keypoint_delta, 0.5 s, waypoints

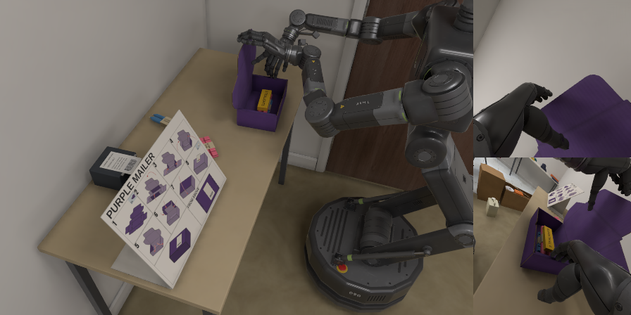R 189 901 1391, -12 98 -14, -55 -18 -81, 76, tips 15 1 125, 21 93 125, 4 92 125, -13 93 121, -27 94 108. L 48 714 1247, -87 47 15, 46 88 -8, 95, tips 15 8 124, 21 -102 125, 4 -102 125, -13 -103 122, -27 -100 105. Base. Camera 1769, 1 71 70, 100 -1 0

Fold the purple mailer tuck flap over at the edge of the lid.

R497512498507496501510505509t500500500i500499500m499499502r500500500l500500500 L488549505464470506502445499t500500500i500500500m500500500r500500500l500499500 B500500500
